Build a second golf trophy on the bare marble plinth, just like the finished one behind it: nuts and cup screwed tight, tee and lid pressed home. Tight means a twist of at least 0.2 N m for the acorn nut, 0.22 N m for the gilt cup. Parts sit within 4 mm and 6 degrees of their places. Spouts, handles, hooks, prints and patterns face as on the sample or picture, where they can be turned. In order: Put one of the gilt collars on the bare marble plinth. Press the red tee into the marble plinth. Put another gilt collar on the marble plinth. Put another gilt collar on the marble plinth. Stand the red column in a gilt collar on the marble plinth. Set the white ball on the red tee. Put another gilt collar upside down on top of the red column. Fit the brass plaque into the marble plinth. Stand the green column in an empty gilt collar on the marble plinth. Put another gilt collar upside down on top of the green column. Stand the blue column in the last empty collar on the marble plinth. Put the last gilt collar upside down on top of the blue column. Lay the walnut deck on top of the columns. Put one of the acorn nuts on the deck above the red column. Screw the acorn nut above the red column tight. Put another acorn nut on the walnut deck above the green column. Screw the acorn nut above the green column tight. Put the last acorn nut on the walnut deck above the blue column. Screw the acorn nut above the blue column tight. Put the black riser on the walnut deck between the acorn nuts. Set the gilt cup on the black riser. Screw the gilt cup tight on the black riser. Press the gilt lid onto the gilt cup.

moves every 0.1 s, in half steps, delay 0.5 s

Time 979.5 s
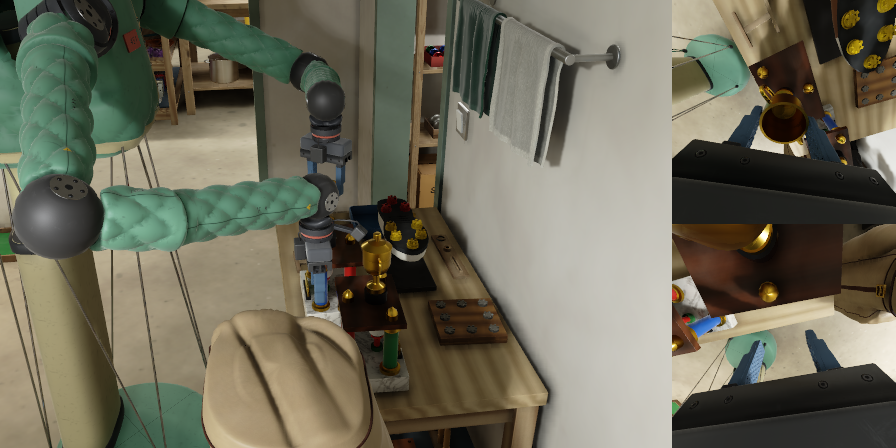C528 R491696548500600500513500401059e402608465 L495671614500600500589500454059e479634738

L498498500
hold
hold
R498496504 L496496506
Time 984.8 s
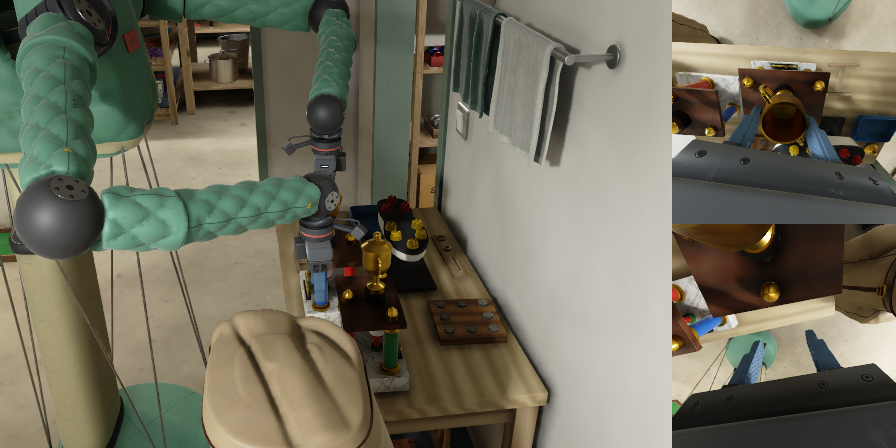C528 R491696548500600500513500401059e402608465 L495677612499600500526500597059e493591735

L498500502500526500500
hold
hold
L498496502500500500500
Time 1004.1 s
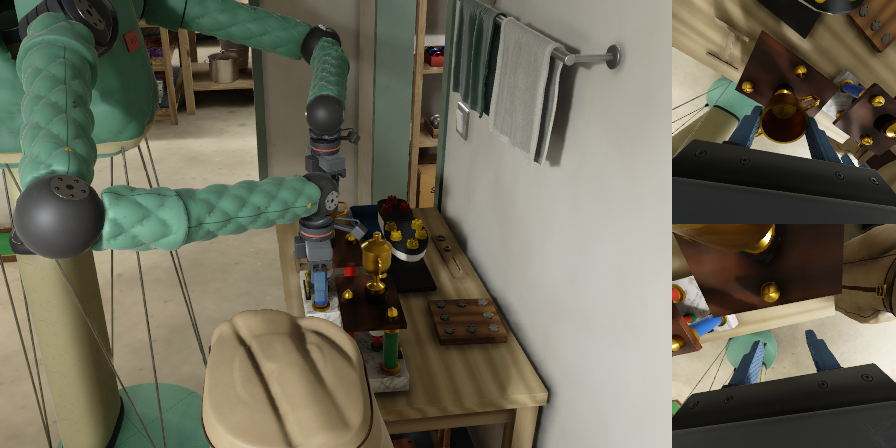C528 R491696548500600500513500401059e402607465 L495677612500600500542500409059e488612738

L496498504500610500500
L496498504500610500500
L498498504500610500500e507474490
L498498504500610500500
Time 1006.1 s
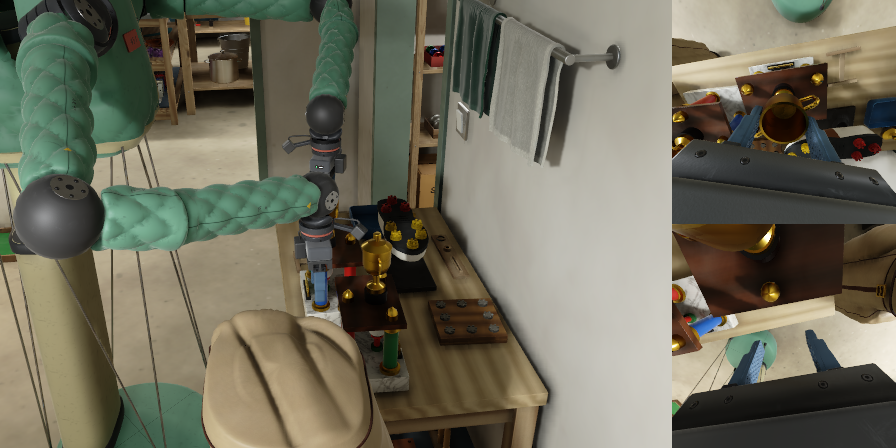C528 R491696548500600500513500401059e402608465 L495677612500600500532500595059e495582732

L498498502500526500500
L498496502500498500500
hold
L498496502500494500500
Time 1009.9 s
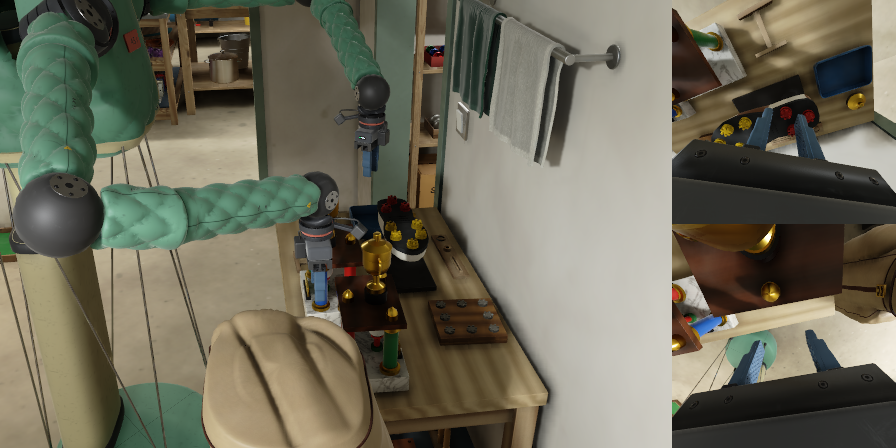C528 R491696548500600500513500401059e402608465 L526685672499600500541500591032e477581781

L539554582500486498500
L539554582500486498500e494536500
L539556578500486498500e498536494
L539558578500488500500e498540492
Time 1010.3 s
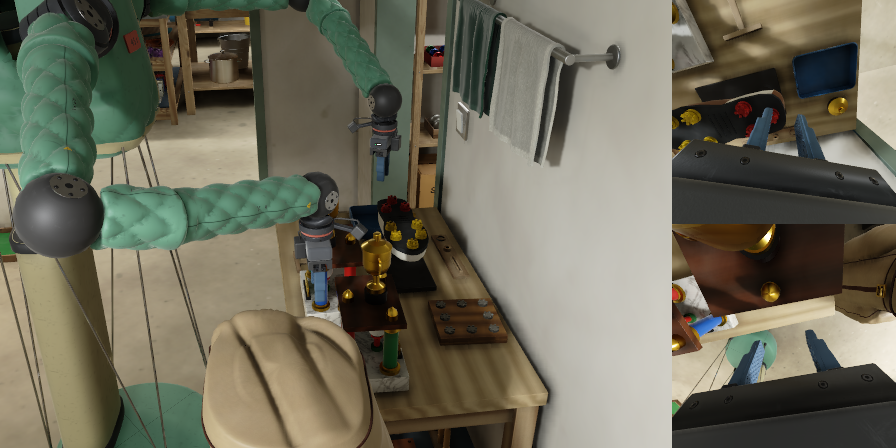C528 R491696548500600500513500401059e401608464 L534695688500600500532500595032e474585786

L537562576500490500500e499546488
L536560574500490498500e503544484
L527550556
L516536539500496498500
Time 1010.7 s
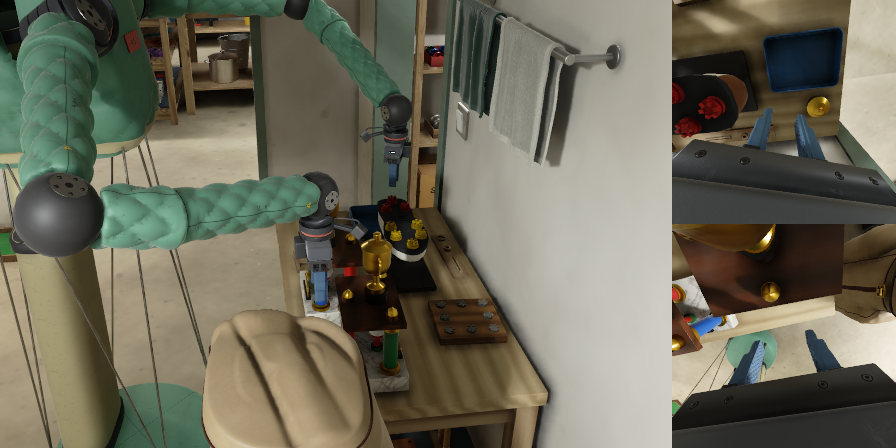C528 R491696548500600500513500401059e401608464 L543707706500600500521500598032e470592791

L507524522
L503512510
hold
L498498502
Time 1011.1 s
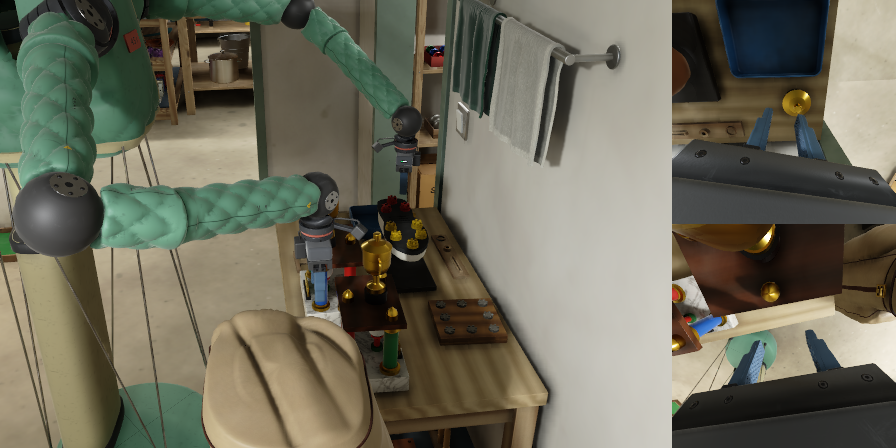C528 R491696548500600500513500401059e401608464 L553722723500600500512500599032e468600791

hold
hold
L498514500
L496532500502500502500
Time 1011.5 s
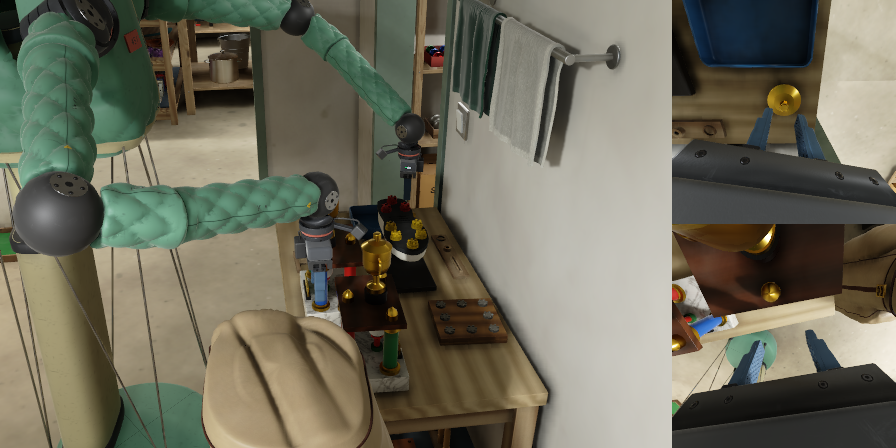C528 R491696548500600500513500401059e401607464 L555727727500600499511500599032e468603790

L494540500
L496538500
L498530502e508526473
L498522500e510522473
L498512500e509518477
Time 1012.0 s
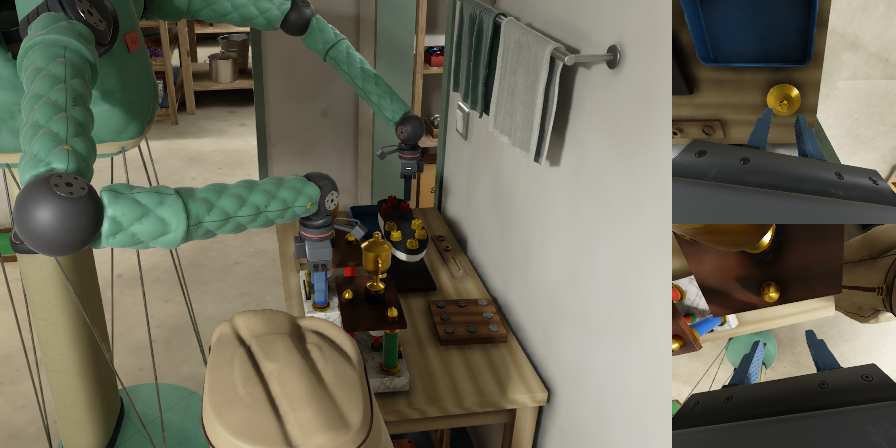C528 R491696548500600500513500401059e401608464 L555730727500600500511500599032e468605788

L496506500e507516482
L498500502e507512484
L498498502500500500468
hold
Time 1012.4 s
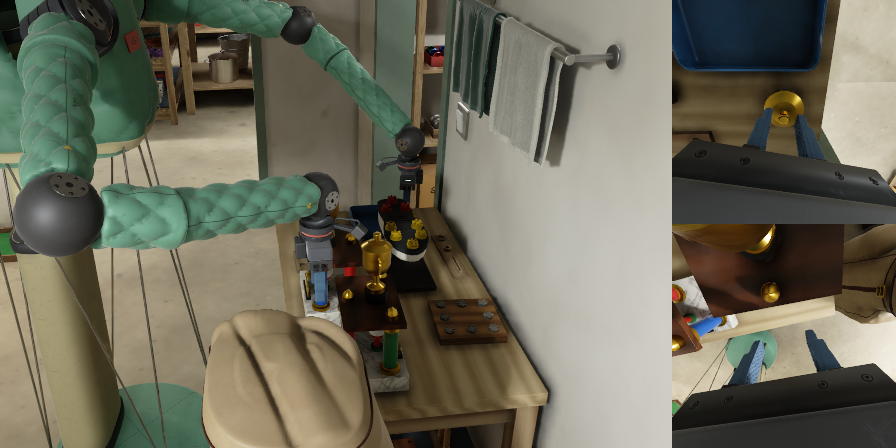C528 R491696548500600500513500401059e401607464 L555738727500600501511500599032e469609785

hold
hold
hold
hold
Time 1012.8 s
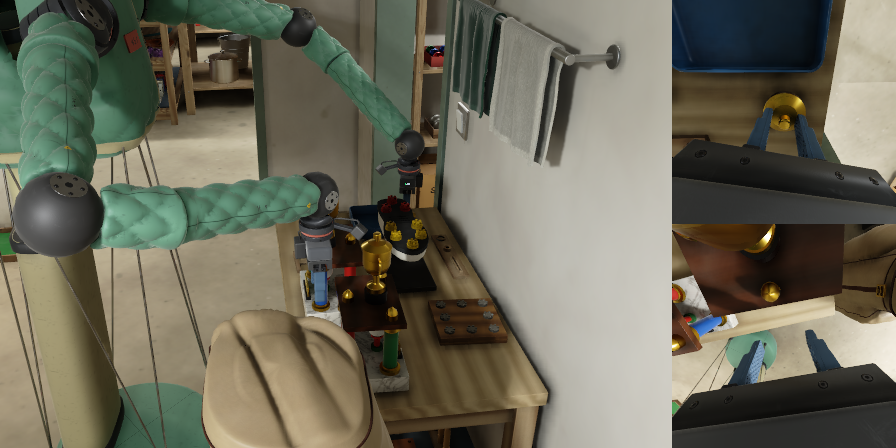C528 R491696548500600500513500401059e401608464 L555740727500600501511499599032e469610785

L498478502
L496456500
L487436487
L474428471e504464508
L465418454e504456508
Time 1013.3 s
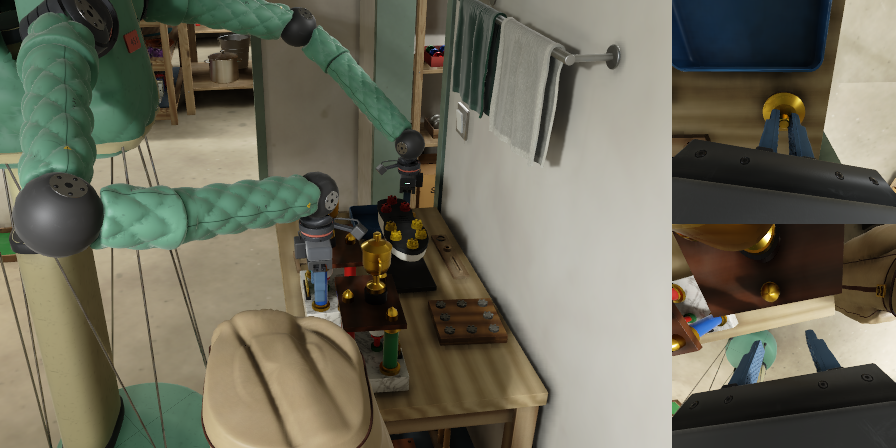C528 R491696548500600500513500401059e401608464 L555739727500600500511500599014e469610785

L461418442e508460502
L458422436e510464497
L458422434e512468493
L458426432e513470489
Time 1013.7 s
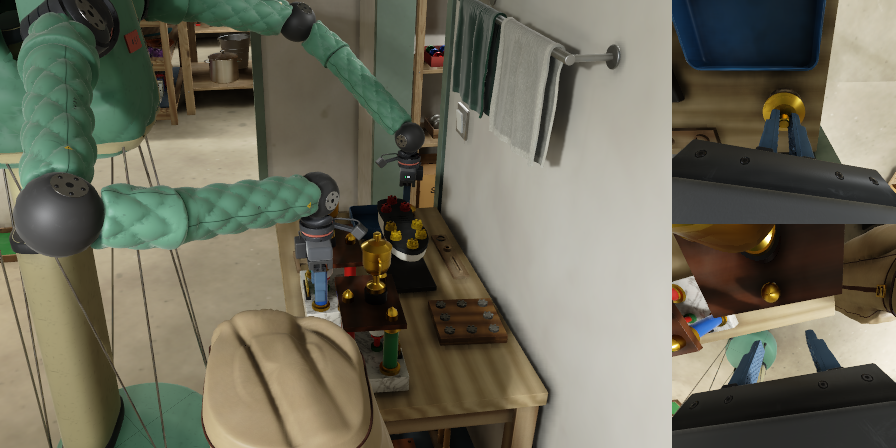C528 R491696548500600500513500401059e401607464 L553730725500600501511499599014e468603789

L458428428e517474483
L458430426e519476479
L458432428e522476473
L457432422e524474471
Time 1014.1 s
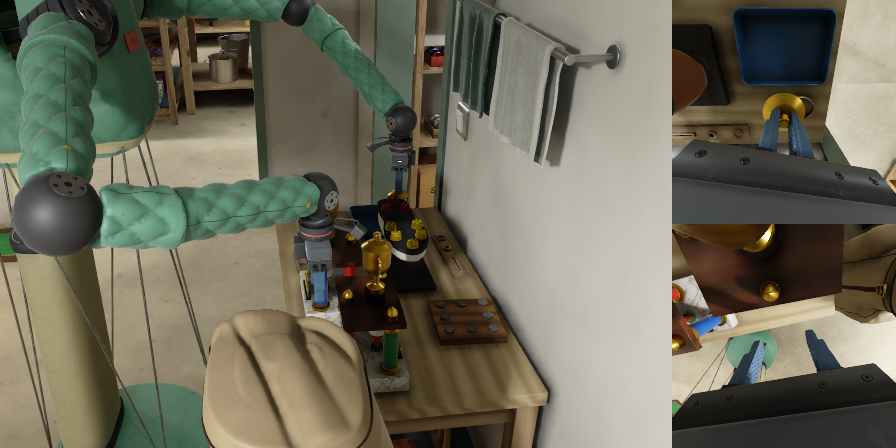C528 R491696548500600500513500401059e401608464 L546715714500600501511499599014e469595791

L457436420e526478466
L457438420500502500500e530482458
L457438418e529484456
L459446418e531484452
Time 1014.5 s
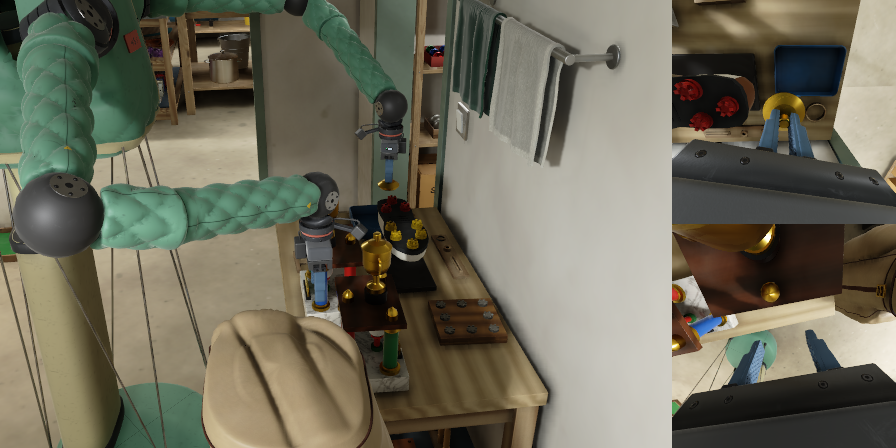C528 R491696548500600500513500401059e401608464 L537700699500600501511499599014e470588791

L459446416e533486446
L457448414e535486440
L457450412e534490436
L455456411e534490434
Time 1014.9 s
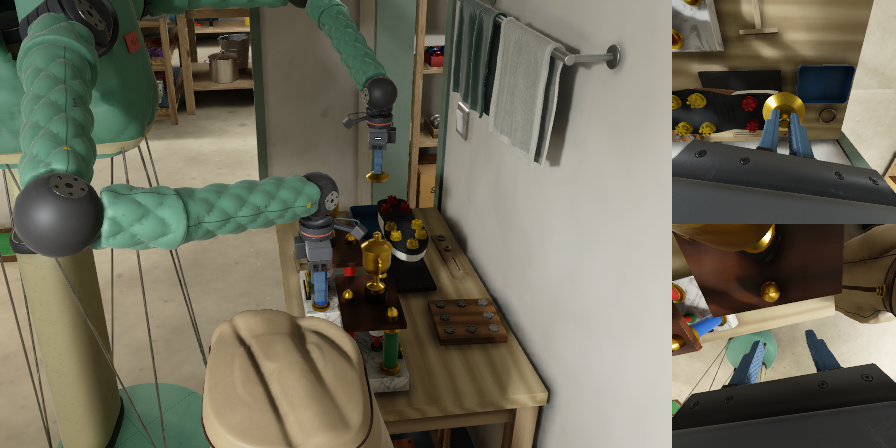C528 R491696548500600500513500401059e401608464 L527684679500600501512499599014e476580783

L455458409e536492424
L457464408e533496422
L454466407e533496418
L453472409e531498416
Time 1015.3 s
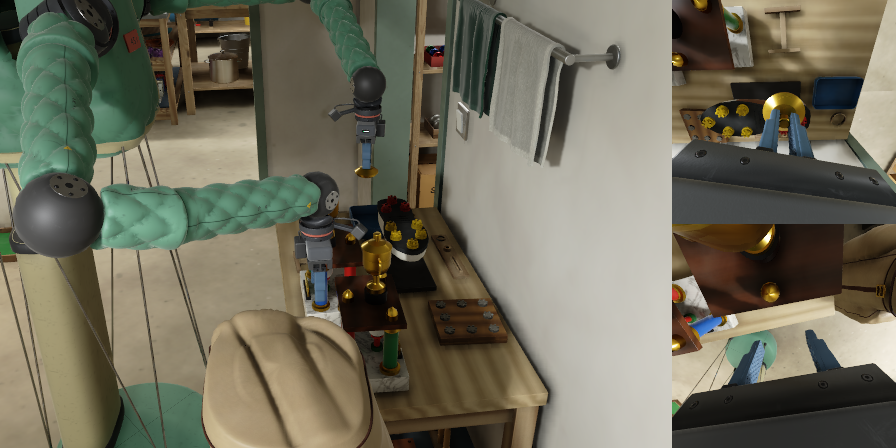C528 R491696548500600500513500401059e402608465 L518673660500600501512499599014e482575772

L452476407498502500500e529506412
L455484411e525508412
L455494417e523510412
L466500440e516512429
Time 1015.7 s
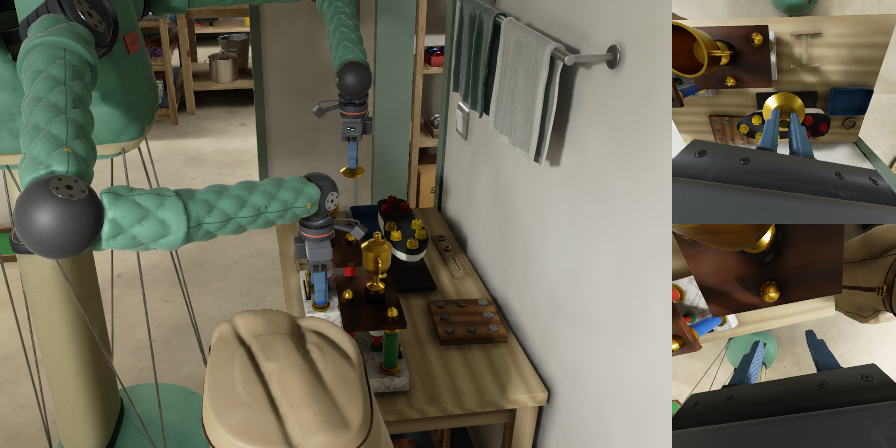C528 R491696548500600500513500401059e402608465 L509665640500600501512499599014e489572757

L478504465e509516453
L487506485e504520472
L494504496
hold
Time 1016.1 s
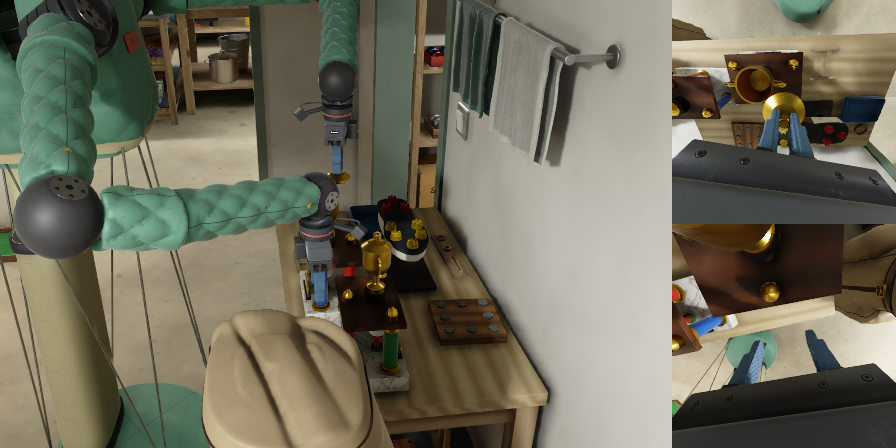C528 R491696548500600500513500401059e402608465 L499662619500600500513500599014e494572739

hold
hold
hold
hold
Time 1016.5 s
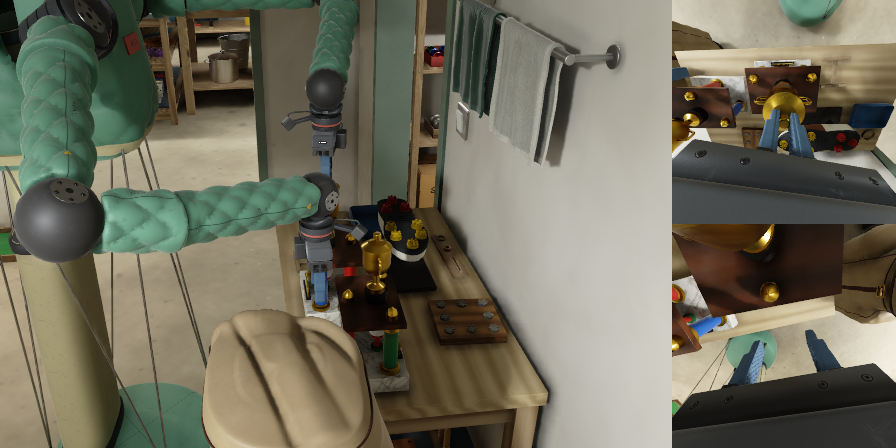C528 R491696548500600500513500401059e402608465 L495663612500600500513500599014e495574734

L496498502
L496502502
L496506504500500502500
L496508504
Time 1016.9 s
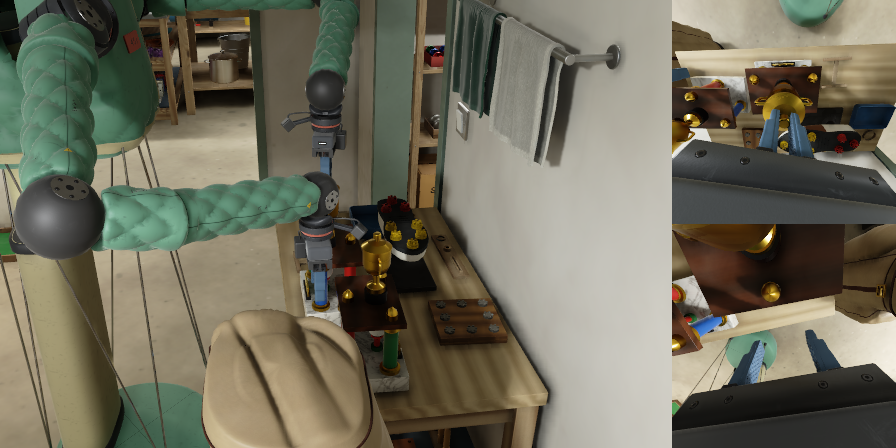C528 R491696548500600500513500401059e402608465 L495664612500600500513500599014e495574734

L498508502500500502500
L498508502
L498508502
L498508502
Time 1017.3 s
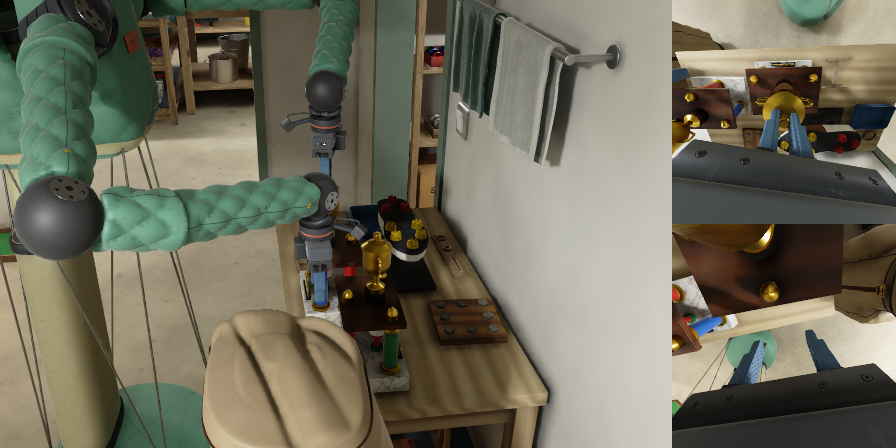C528 R491696548500600500513500401059e402608465 L495664612500600500513500599014e495575734

L496508502
L496508502
L498508502
L496512502
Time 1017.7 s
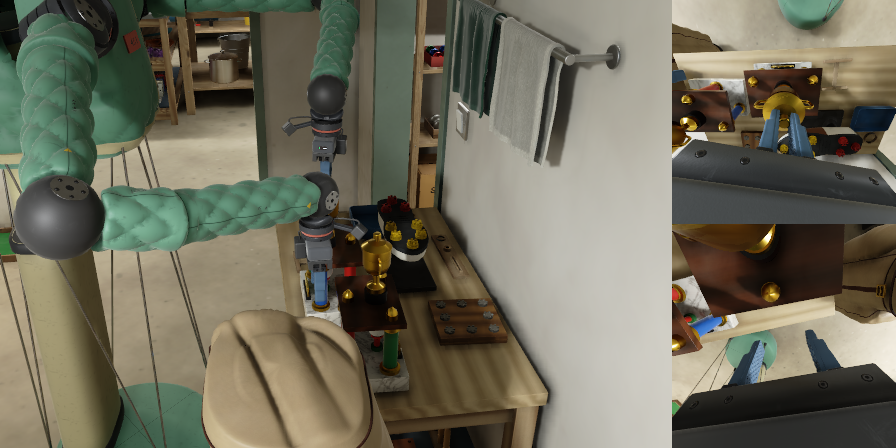C528 R491696548500600500513500401059e402608465 L495667612498600500513500599014e495577733

L496516502
L498520502
L496522502
L496524502
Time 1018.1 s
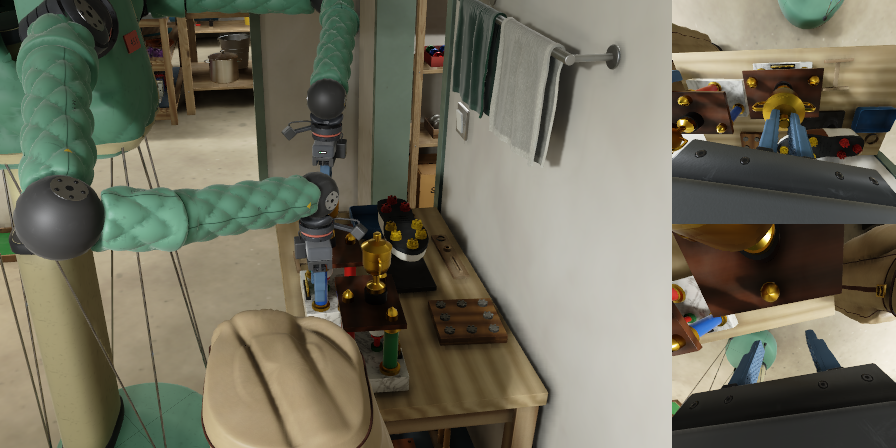C528 R491696548500600500513500401059e402608465 L495669612498600500513500599014e495577733

hold
hold
L496510502
L498498502500500500500
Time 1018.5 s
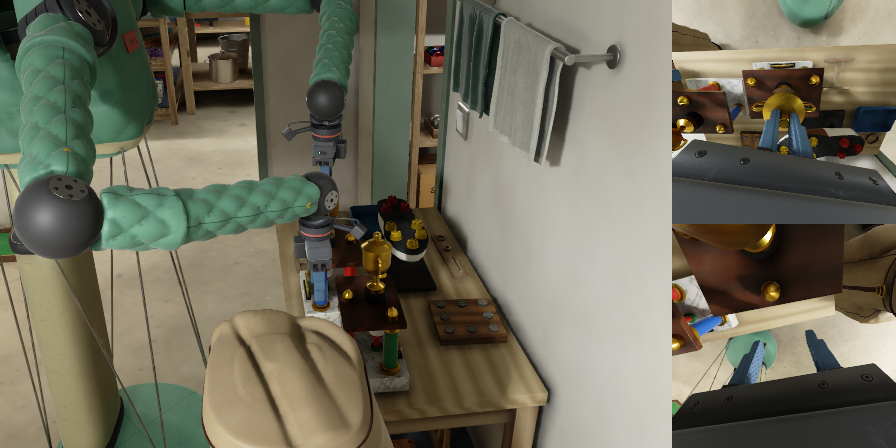C528 R491696548500600500513500401059e402608465 L495669612499600500513500599014e495578733

L498496502
hold
hold
hold
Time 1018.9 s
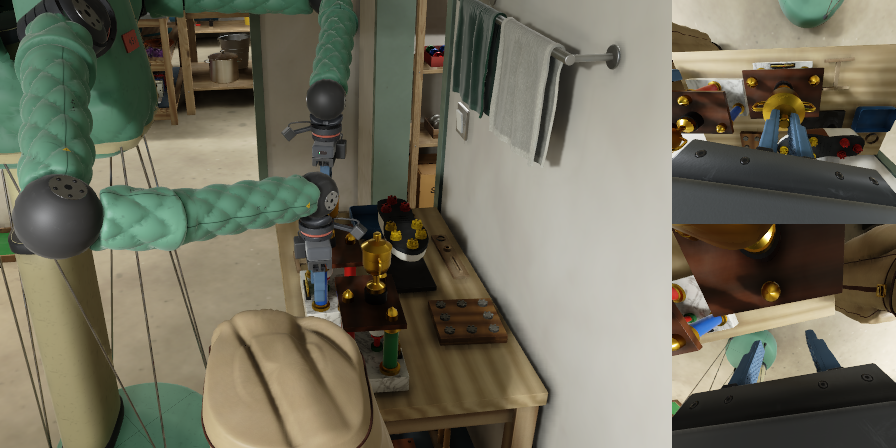C528 R491696548500600500513500401059e402608465 L495669612499600500513500599014e495578733

L498496502500500500514
hold
L498498502
hold
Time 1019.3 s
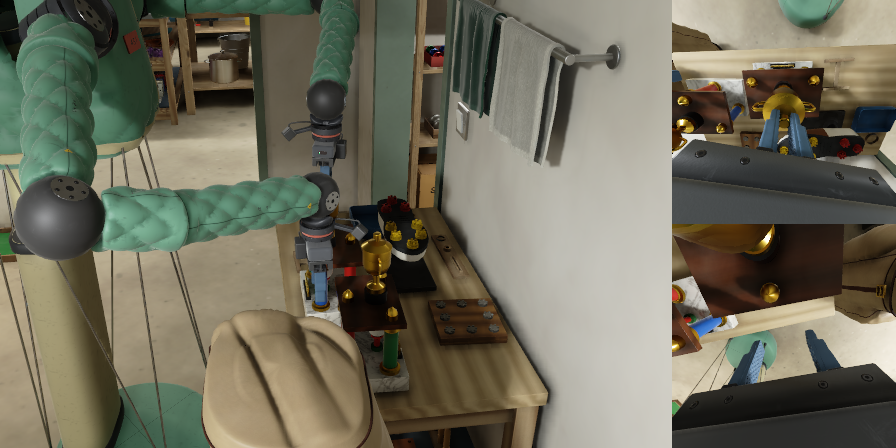C528 R491696548500600500513500401059e402608465 L495669612499600500513500599014e495578733

L496498502
hold
hold
hold
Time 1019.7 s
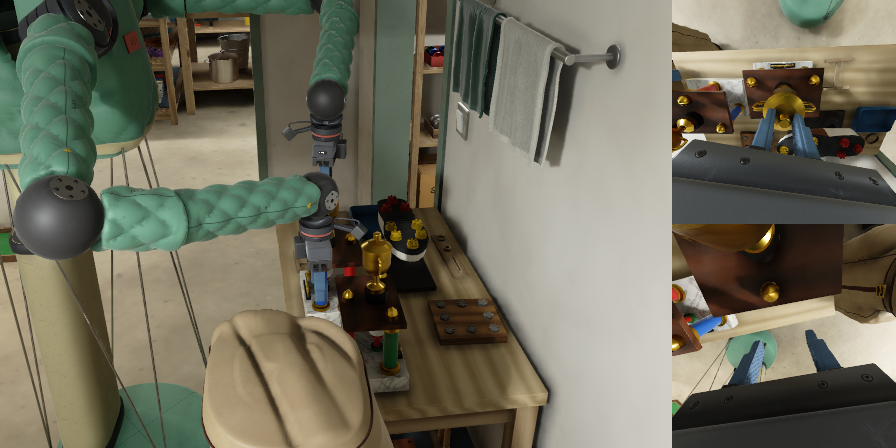C528 R491696548500600500513500401059e402608465 L495669612499600500513500599028e495578733

L498480502e502492492
L496462502e502480494
L492452508
L487452517
L480454531
L469464548
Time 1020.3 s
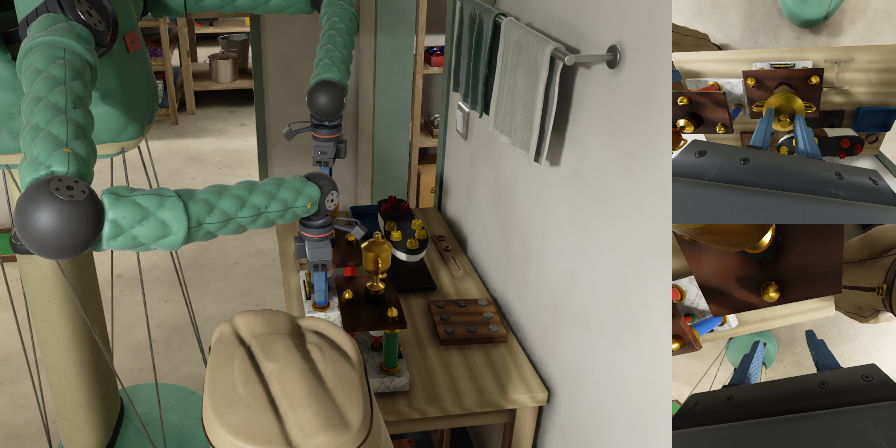C528 R491696548500600500513500401059e402608465 L495669612499600501513500599028e495578733

L460472562
L452474573e485482557
L450478577
L450480575
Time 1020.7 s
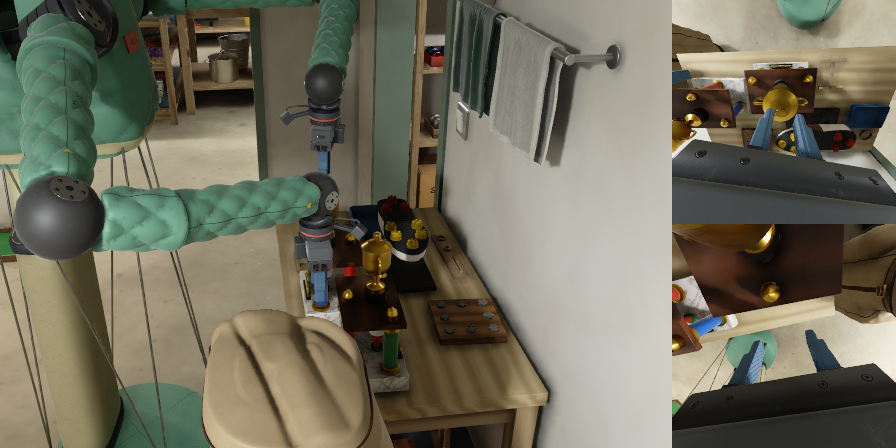C528 R491696548500600500513500401059e402608465 L493659614499600500513500599028e494572736

L456486563
L467488550
L478492533
L485494521
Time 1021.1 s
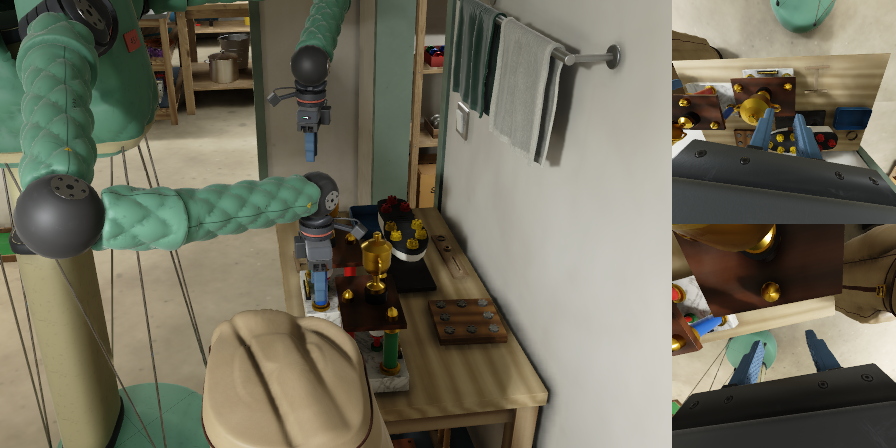C528 R491696548500600500513500401059e402607465 L484653630499600500513500599028e490566752

L493496510
hold
hold
R498490502 L496492502
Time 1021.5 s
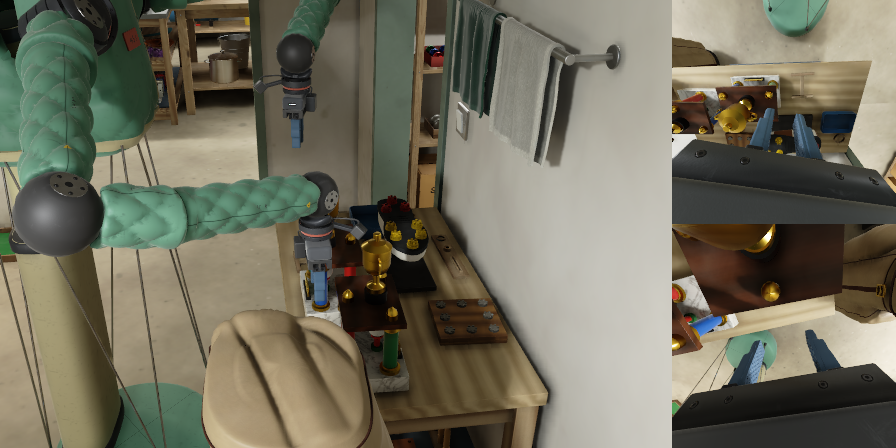C528 R491696548500600500513500401059e402607465 L477650641499600500513500599028e486565763

hold
R496494502
hold
hold
hold
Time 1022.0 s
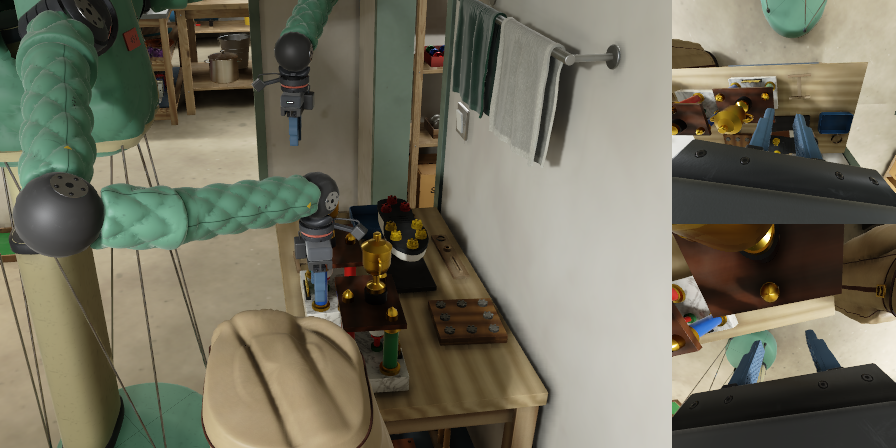C528 R491696548500600500513500401059e402607465 L476650642499600501513500599028e486565764

hold
hold
hold
hold
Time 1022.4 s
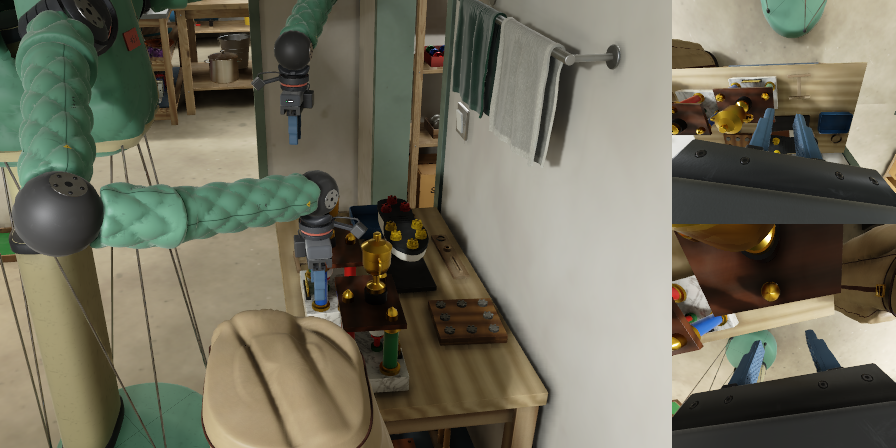C528 R491695548500600500513500401059e402607465 L476650642499600501513500599028e486565764

hold
hold
hold
hold
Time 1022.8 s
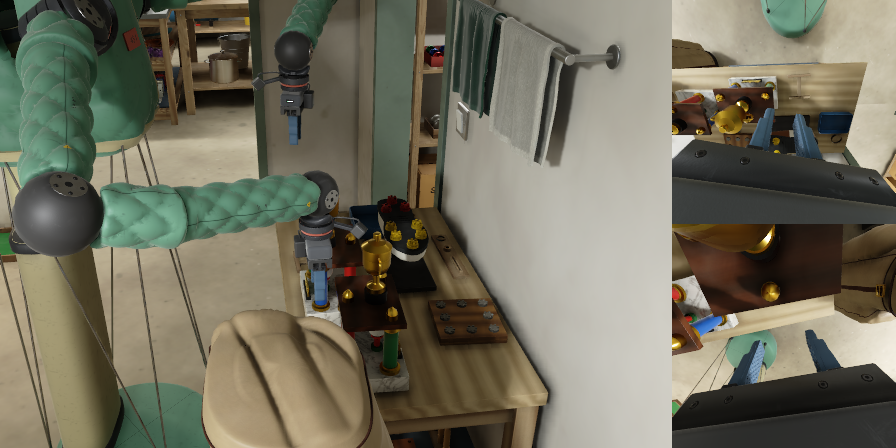C528 R491695548500600500513500401059e402607465 L476650642499600501513500599028e486565764

hold
hold
hold
hold
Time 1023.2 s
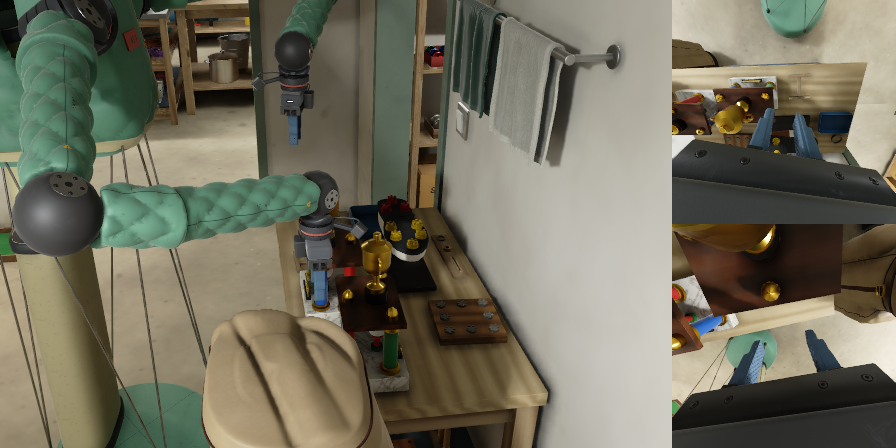C528 R491695548500600500513500401059e402607465 L476650642499600501513500599028e486565764

done
